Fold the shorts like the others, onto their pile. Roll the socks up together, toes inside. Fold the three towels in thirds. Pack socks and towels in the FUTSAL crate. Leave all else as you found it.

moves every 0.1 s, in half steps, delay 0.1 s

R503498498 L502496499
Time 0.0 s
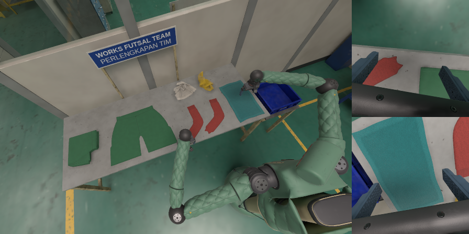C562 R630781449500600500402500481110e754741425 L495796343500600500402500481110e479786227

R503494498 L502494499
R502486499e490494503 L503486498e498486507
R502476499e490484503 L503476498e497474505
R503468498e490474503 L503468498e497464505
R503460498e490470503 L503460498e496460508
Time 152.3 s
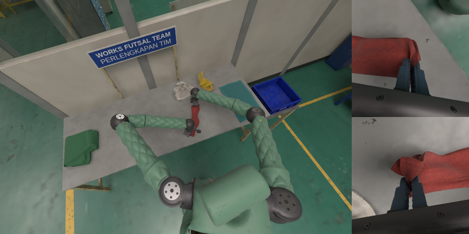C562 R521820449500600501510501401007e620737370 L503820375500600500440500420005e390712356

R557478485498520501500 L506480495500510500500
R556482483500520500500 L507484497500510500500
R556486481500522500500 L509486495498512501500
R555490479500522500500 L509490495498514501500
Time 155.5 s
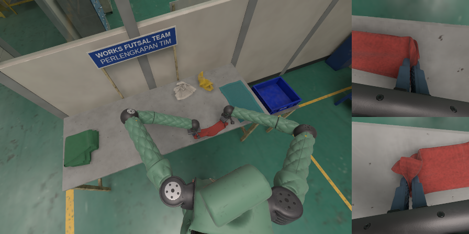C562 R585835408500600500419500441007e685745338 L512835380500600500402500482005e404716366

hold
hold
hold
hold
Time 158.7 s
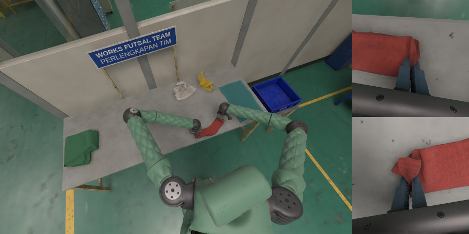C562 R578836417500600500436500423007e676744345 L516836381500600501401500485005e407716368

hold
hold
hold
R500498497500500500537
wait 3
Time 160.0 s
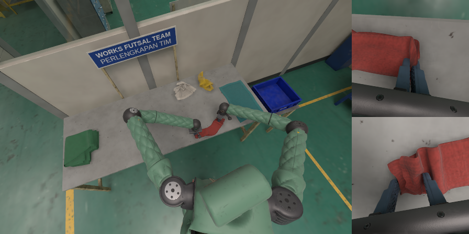C562 R578836417500600500436500423044e676744345 L515836381500600500401500485005e407716368

R507452499500502500500
R513438494500508500500e510472503
R521434481500514500500
R530442461500518500500
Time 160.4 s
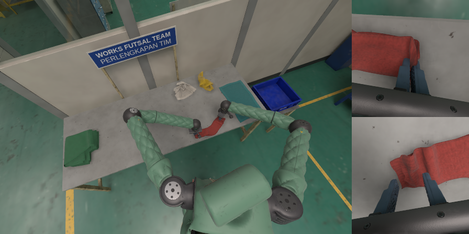C562 R580825416500600500432500427044e680738344 L515836381500600500401500485005e407716368

R538456444500518500500
R538468436498518501500
R539478433497520500500
R538486432499522498500
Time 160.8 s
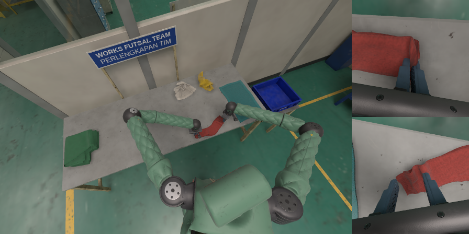C562 R588818404500600500423500437044e691736335 L516836381500600501401500485005e407716368

R535490428500522500500e542498459
R534494427500522500500e540498458
R533494425500522500500e538500457
R530496425498522501500e536504456
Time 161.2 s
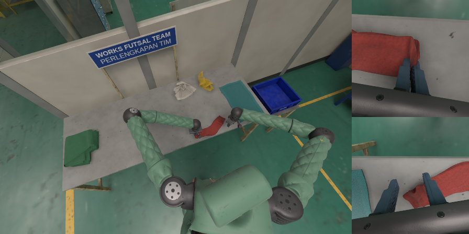C562 R596816388500600500413500450044e702735325 L516836381500600501401500485005e407716368

R526496436498518501500
R522496447499514498500
R511498466499508498500
R503498485
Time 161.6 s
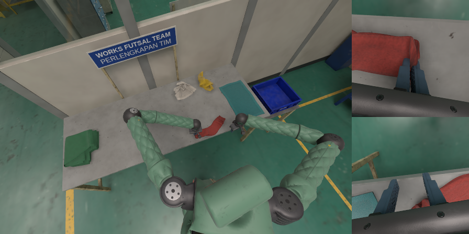C562 R600816377500600500408500460044e707735317 L516836381500600501401500485005e407716368

hold
hold
hold
hold
hold
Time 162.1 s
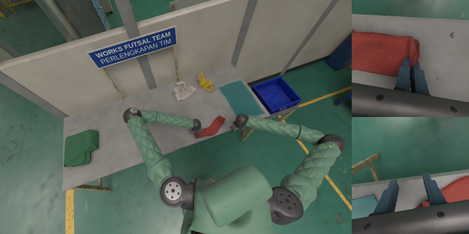C562 R600816377500600499408500460044e708735317 L516836381500600501401500485005e408716368

R499498496
hold
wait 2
R499492498 L500494497
R499480498e495486507 L500482497e509486505
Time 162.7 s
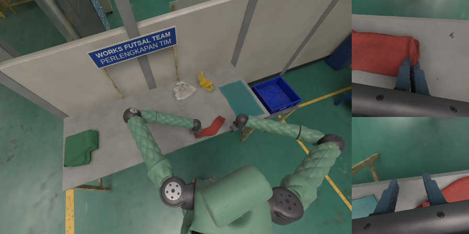C562 R600816377500600499408500460044e708735317 L516836381500600501401500485005e407716368

R499464498e495468507 L499464498e509468505
R499450498e495456507 L499448498e508456504
R499444496e495456507 L499444496e505456503
R498444497e495456507 L500444497e505456503
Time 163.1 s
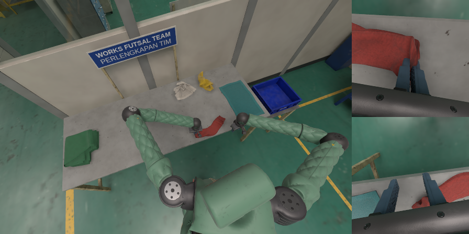C562 R600808377500600499408500460044e708726317 L516828381500600501401500485005e407707368

R499452498e495458507 L499452498e507460505
R499456498e495460507 L499458498e508462504
R499462498e494462505 L499462498e509464505
R499474498e492472506 L499474498e511474507
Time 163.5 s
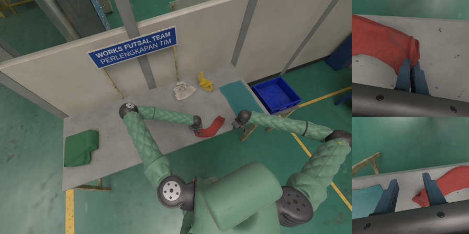C562 R600798377500600500408500460044e708717317 L516818381500600501401500485005e407698368

hold
R500496497
hold
hold
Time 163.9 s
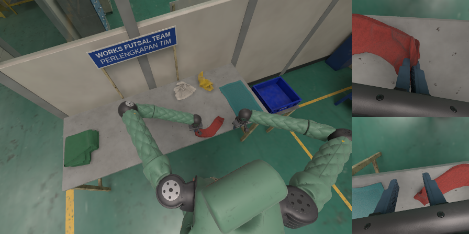C562 R600796377500600499408500460044e708715317 L516816381500600500401500485005e408696369

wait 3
L500496497
R496498498501500502500
R492502496500500503500
R487504493499498506500
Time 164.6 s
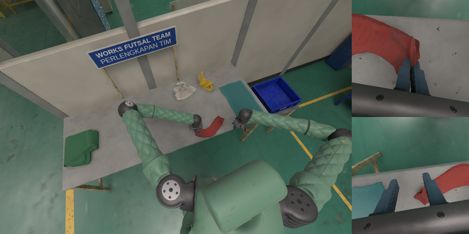C562 R600796377499600500408499460044e708715317 L516816381500600501401500485005e408696369

R480508491500496510500e493504508
R473510488500494513500e495500509
R464512487500492516500e493502511
R459514484499492518500e491510507
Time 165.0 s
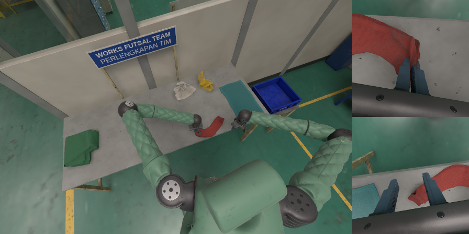C562 R595799375492600499410492457044e707715317 L516816381500600501401500485005e408696368

R452518482499490521500e492514506
R448518480502490524500e491512507
R444516478501490527500e492512506
R440514476501490530500e492512506
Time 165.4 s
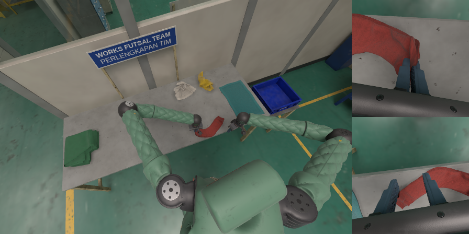C562 R585803372476597498416478451044e706717318 L516816381500600501401500485005e408696369

R436514474502490532500e491514507
R433512474505492535500e491512507
R432508472506492536500e491512507
R432504472506494536500e491514507
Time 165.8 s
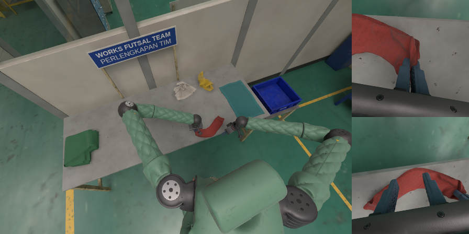C562 R571806367454589498427461445044e705719318 L516816381500600501401500485005e408696369

R432500472506496539500e489518506
R434496476507498541500e491512507
R438494477510502541500e489516506
R444490481513504538500e491516505
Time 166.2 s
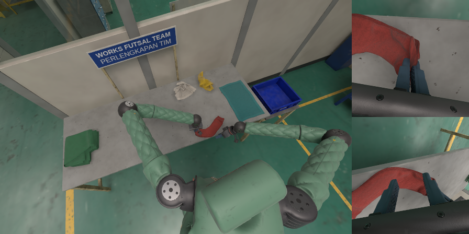C562 R557807362431572500442445440044e704721319 L516816381500600501401500485005e408696369

R448488483513508538500e491518505
R450482486513510538500e490522503
R456482487514512537500e490526503
R463478492516516536500e488518507
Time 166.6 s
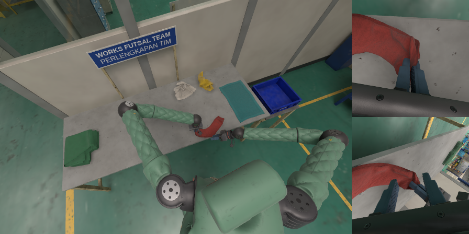C562 R547804360414550510455436438044e703724319 L516816381500600501401500485005e408696369

R475480497515520532500e488514510
R486482501515524529500e491512507
R494484505517528525500e488516507
R502486506517528522500e491520502
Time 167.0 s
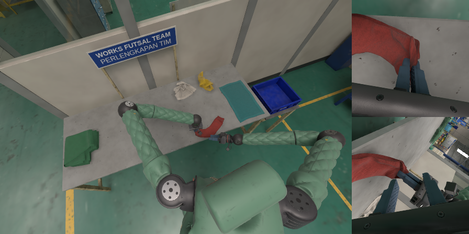C562 R543801361408528529460434437044e701727320 L516816381500600501401500485005e408696369

R512488508516530520500e490518503
R522492508517532517500e490516503
R527496509517532515500e491514505
R532500508514532512500e491514505
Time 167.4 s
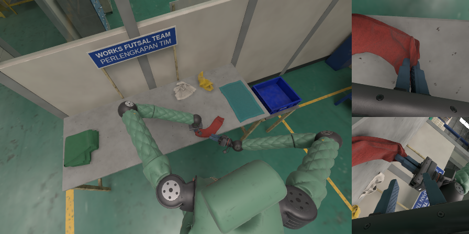C562 R547800363415511551455436438044e700730320 L516816381500600501401500485005e408696369

R539502507513534507500e491514505
R543502506514534504500e491512505
R547506504512534503500e491512505
R548506503511534501500e491510505
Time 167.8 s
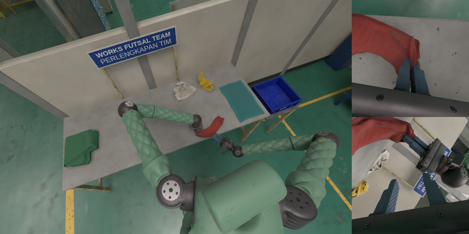C562 R555801365429500571444439444044e699732320 L516816381500600500401500485005e408696369

R548508500510532500500e493512503
R547508495509530498500e493512503
R546506494507528497500e494506505
R545506492506526495500e494504505
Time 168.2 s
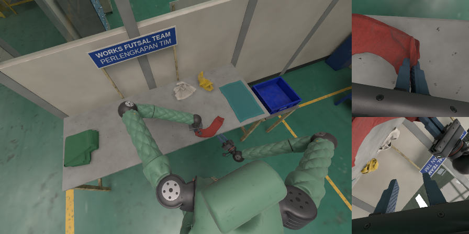C562 R565803365447496585432443454044e698734320 L516816381500600501401500485005e408696369

R539506492506522495500e494504505
R535508493506520495500e495506504
R531504493505518496500e495506504
R527504492503514495500e495504504
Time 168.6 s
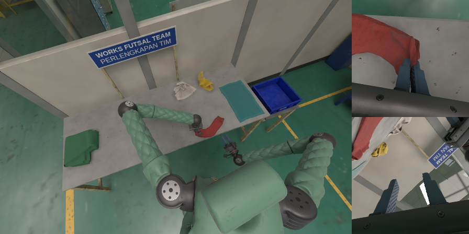C562 R574805363460494592423447463044e697736320 L516816381500600501401500485005e408696369

R522502493502512496500e497502502
R516500495500510497500e497502502
R509500495502506499500e495502504
hold
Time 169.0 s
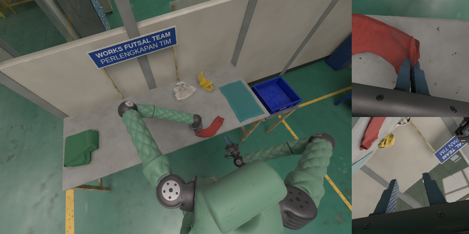C562 R578805362468494594419450469044e697736320 L516816381500600501401500485005e408696369

hold
hold
hold
hold
Re511514478
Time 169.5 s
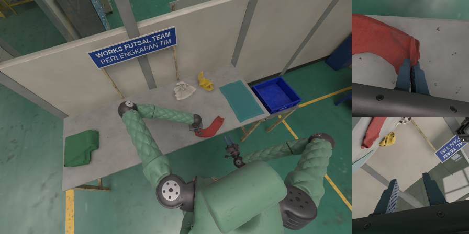C562 R578806362468493595419450469044e697736320 L516816381500600501401500485005e408696369

Re522528454
Re525536442
Re523534443
Re519534444
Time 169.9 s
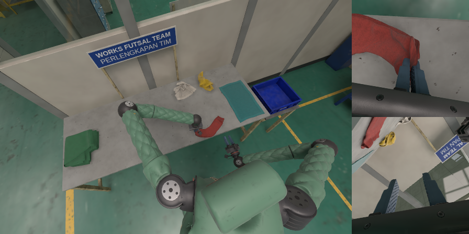C562 R578806362468493595419450469044e702743309 L516816381500600501401500485005e408696368

Re518532445 L499498498
Re515532445
Re512532447
Re510532448
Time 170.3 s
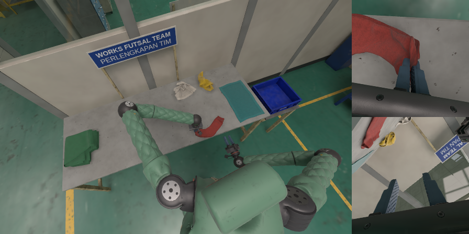C562 R578806362468493595419450469044e706750296 L516816381500600501401500485005e408696369

Re507532448
Re504532451
Re504530451
Re501530450
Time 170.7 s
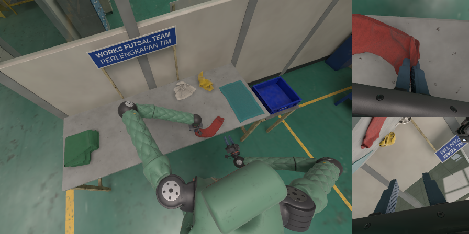C562 R578806362468493595419450469044e707757285 L516816381500600501401500485005e408696369

Re500530452
Re497530451
Re495532453
Re494530454
